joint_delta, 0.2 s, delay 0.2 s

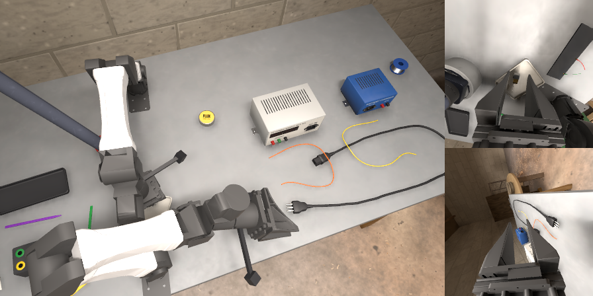R joints 13 -34 154 -7 103 -87, 396 -308 164, 93 -2 -38, -38 -4 -93, 30. L joints 91 42 62 80 93 -71, 104 -117 62, 5 7 -100, 32 -95 -5, 36. Camera 192 -452 915, 11 45 -88, 98 -19 2

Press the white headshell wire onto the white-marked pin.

L422375574542511435500
